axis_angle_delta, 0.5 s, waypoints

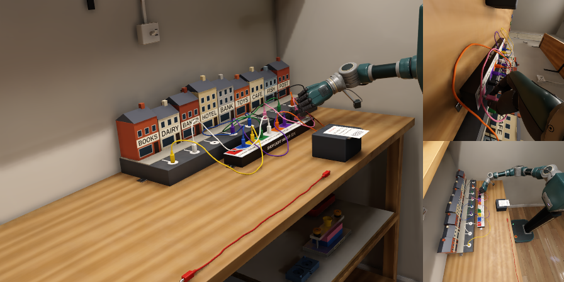R 653 -320 62, 82 12 -55, -11 99 5, 0, tips 13 36 125, 16 58 126, 7 45 63, -10 43 56, -22 41 51. Base. Camera -219 1170 550, 62 -71 -32, -77 -63 -8

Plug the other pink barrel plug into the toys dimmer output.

position: -0.3 -0.1 -0.3; rotation: -0.81 0.51 -0.30 0.1; gripper: 0.0; thumb: 0.1 1.1 -0.3; index: 0.2 -1.2 -0.4; middle: 0.0 0.0 0.0; ring: 0.0 0.0 0.0; little: 0.1 0.0 0.1
base: 0.0 0.0 0.0
